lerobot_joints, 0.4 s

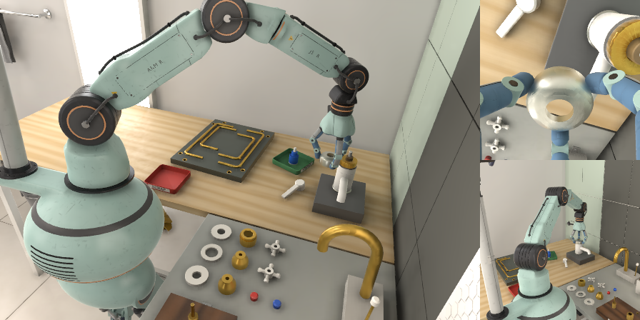R joints 64 47 69 7 62 36, 272 -558 180, 1 1 -100, -23 -97 -1, 52, tips 0 -34 147, 29 17 146, -30 17 146. Torso joints 301. Base. Camera -609 -526 696, 81 22 -54, 29 -96 4
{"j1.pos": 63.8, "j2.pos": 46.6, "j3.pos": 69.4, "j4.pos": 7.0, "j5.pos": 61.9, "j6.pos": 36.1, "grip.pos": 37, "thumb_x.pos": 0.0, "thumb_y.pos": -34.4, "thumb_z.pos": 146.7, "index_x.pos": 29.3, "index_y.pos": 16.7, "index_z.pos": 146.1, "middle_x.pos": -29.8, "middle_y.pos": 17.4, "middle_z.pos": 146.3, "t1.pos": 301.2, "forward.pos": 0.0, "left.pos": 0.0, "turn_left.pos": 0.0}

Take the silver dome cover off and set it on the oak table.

{"j1.pos": 65.3, "j2.pos": 43.8, "j3.pos": 88.9, "j4.pos": 8.7, "j5.pos": 45.7, "j6.pos": 72.8, "grip.pos": 26, "thumb_x.pos": 0.0, "thumb_y.pos": -17.4, "thumb_z.pos": 141.6, "index_x.pos": 11.5, "index_y.pos": 6.2, "index_z.pos": 139.3, "middle_x.pos": -9.8, "middle_y.pos": 4.8, "middle_z.pos": 138.6, "t1.pos": 301.2, "forward.pos": 0.0, "left.pos": 0.0, "turn_left.pos": 0.0}
